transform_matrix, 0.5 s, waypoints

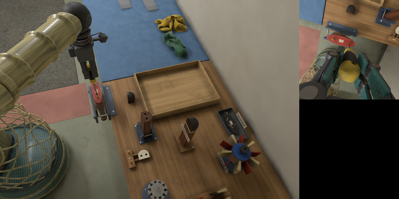R 641 19 319, 0 -1 -100, 26 -96 1, 31. Base. Camera 821 -524 983, 5 53 -85, 100 -2 5
matrix: 0.965 0.264 0.001 0.641 0.264 -0.964 -0.013 0.019 -0.002 0.013 -1.000 0.319; gripper: 0.031
base: 0.000 0.000 0.000

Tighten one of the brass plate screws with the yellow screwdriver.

matrix: 0.997 0.073 0.001 0.640 0.073 -0.997 -0.014 0.019 0.000 0.014 -1.000 0.309; gripper: 0.000
